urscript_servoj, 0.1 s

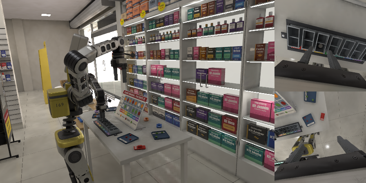R joints 19 137 16 109 -33 104 -155, 249 -318 442, 0 0 -100, 0 -100 0, 110. L joints 100 47 -120 140 -103 70 -87, 269 158 64, 0 0 -100, 1 -100 0, 50. Torso joints 474. Base. Camera -178 -1306 589, 47 86 -20, 87 -48 -5
servoj([0.3401, 2.3864, 0.2727, 1.8956, -0.5830, 1.8237, -2.7120]) # right
rq_move(0) # right
servoj([1.7427, 0.8235, -2.0969, 2.4362, -1.8060, 1.2201, -1.5104]) # left
rq_move(139) # left
set_torso([0.474])
set_base([0.000, 0.000, 0.0000])

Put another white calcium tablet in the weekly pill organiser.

servoj([1.7746, 0.9464, -2.1157, 2.3797, -1.7683, 1.2204, -1.6641]) # left
rq_move(181) # left
set_base([0.000, 0.000, 0.0003])
